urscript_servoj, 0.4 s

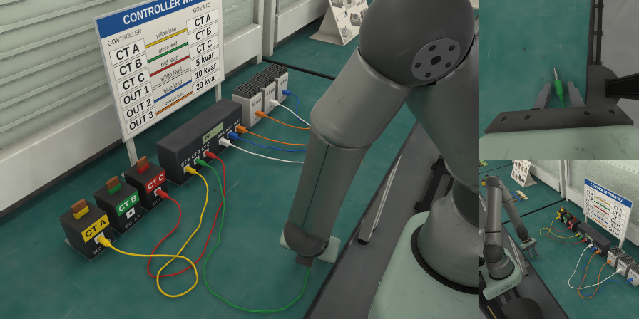R joints -54 36 -16 143 133 -26 166, 295 68 17, 10 -53 -84, -98 -18 0, 33. Torso joints 504. Base. Camera 139 584 684, 44 -65 -62, -83 -56 0
servoj([-0.9387, 0.6326, -0.2793, 2.4981, 2.3252, -0.4513, 2.8919])
rq_move(178)
set_torso([0.504])
set_base([0.000, 0.000, 0.0000])

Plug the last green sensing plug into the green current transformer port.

rq_move(240)
